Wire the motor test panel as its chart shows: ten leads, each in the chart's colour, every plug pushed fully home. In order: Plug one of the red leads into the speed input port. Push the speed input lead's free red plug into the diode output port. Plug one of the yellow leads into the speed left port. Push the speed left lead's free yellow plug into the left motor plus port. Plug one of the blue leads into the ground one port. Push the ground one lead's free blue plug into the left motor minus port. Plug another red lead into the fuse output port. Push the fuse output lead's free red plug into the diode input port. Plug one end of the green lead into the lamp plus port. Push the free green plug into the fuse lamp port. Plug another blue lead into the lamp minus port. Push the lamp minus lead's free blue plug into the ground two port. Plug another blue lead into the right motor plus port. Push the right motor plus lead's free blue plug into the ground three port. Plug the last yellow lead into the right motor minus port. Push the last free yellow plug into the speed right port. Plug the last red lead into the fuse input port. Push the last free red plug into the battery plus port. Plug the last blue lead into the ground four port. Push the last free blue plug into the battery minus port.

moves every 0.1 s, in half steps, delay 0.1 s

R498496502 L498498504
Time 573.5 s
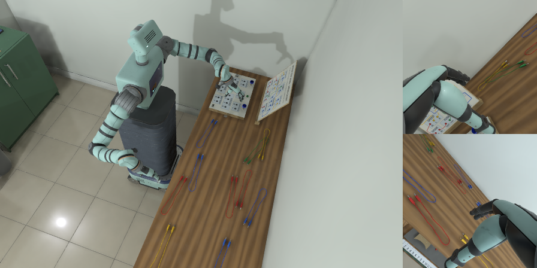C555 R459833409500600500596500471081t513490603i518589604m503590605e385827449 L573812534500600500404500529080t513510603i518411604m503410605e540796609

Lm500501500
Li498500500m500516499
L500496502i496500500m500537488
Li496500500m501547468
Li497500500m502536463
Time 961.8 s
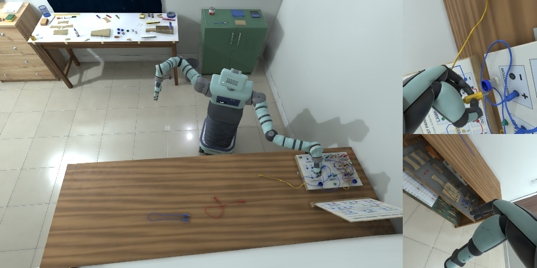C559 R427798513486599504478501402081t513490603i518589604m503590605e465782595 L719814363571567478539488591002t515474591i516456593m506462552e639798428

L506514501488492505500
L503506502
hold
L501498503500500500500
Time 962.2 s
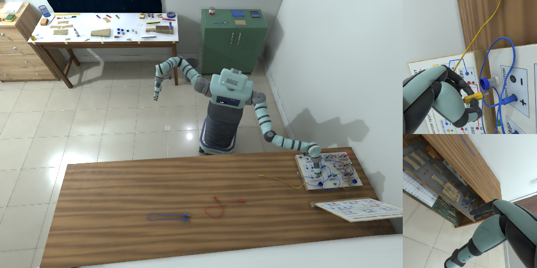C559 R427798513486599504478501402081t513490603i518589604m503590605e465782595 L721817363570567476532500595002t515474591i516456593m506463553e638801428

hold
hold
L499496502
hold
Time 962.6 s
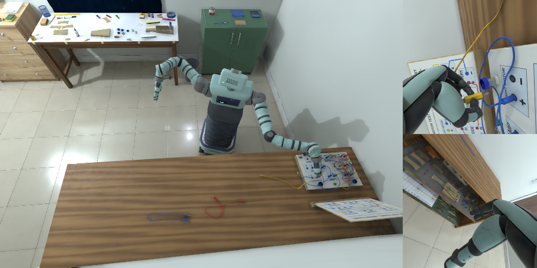C559 R427798513486599504478501402081t513490603i518589604m503590605e465782595 L721818363570567476532500595002t515474591i516456593m506463553e638801428

hold
L491514504495500501500
L482532508492500502500
L485542505493500500500
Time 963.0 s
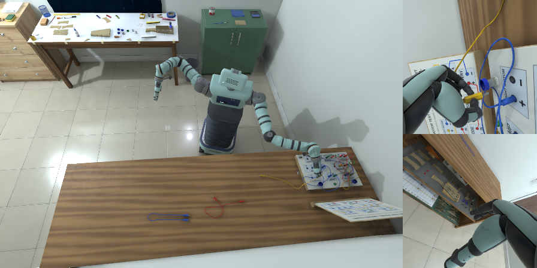C559 R427798513486599504478501402081t513490603i518589604m503590605e465782595 L720819363570567475532502595002t515474591i516456593m506463553e636802428

L494544503t501487494
L499536502499500502500
L503524499
L504514498
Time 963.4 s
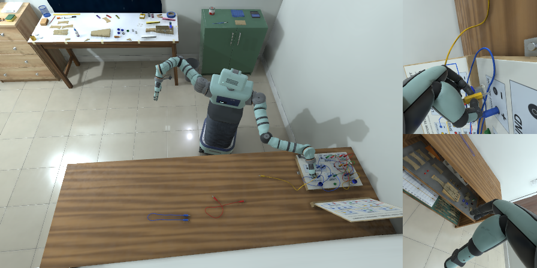C559 R427798513486599504478501402081t513490603i518589604m503590605e465782595 L718828363569567473532505595002t515474591i516456593m506463553e633808429

L506508494
L507506492
L507506495
L503504499
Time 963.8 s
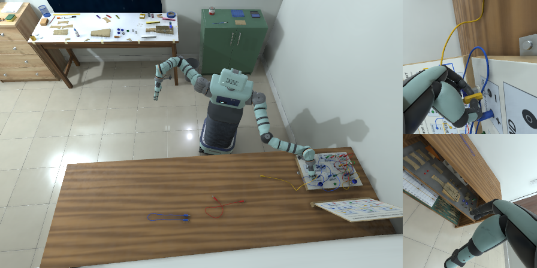C559 R427798513486599504478501402081t513490603i518589604m503590605e465782595 L719831362569567473532505595002t515474591i516456593m506463553e635809429

L499502502
L498502503
L498504503
Lt502485493i503514490
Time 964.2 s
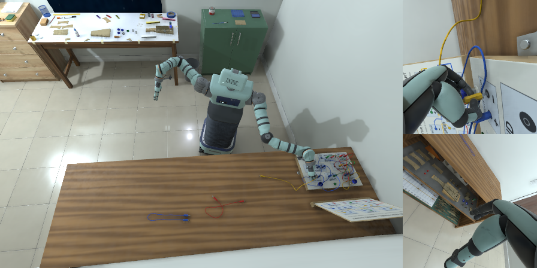C559 R426798513486599504478501402081t513490603i518589604m503590605e465782595 L719833361569567473532505595002t514474591i516456593m506463553e635809429

L501500503t503483491i504516487
Lt503481490i504518486
Lt503479488i505520483
Lt504477486i506521481
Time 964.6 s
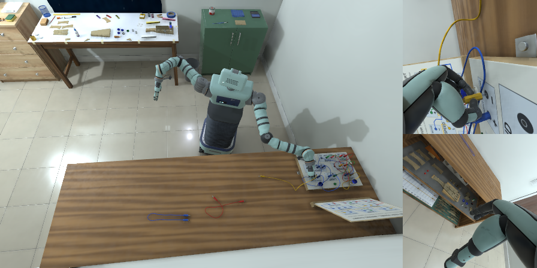C559 R426798513486599504478501402081t513490603i518589604m503590605e465782595 L719833361569567473532505595002t514474591i516456593m506462553e635810429

Lt504475484i506523479
hold
L502506504
L504512505
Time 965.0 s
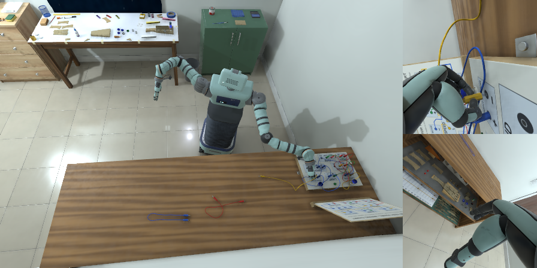C559 R426798513486599504478501402081t513490603i518589604m503590605e465782595 L719833361569567473532505595002t514474591i516456593m506462553e635810429

L505516503
L505516503
L506518506
L507522504
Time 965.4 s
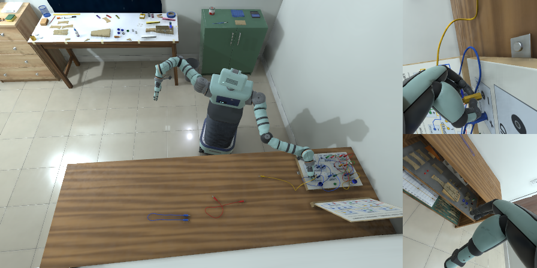C559 R426798513486599504478501402081t513490603i518589604m503590605e465782595 L719834362569567473532506595001t513473591i515455593m506462553e636811430

L509524505
L509520505
L507518504
hold
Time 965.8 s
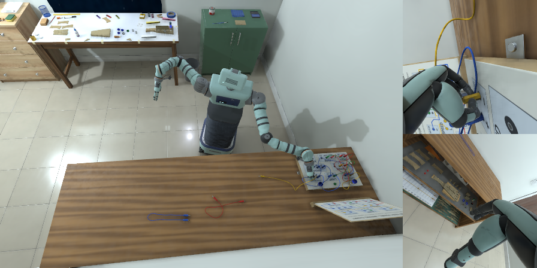C559 R426798513486599504478501402081t513490603i518589604m503590605e465782595 L719836362569567472532506594001t512472590i515454594m506462553e636812430

L505512503
L505508503
L505506503
hold
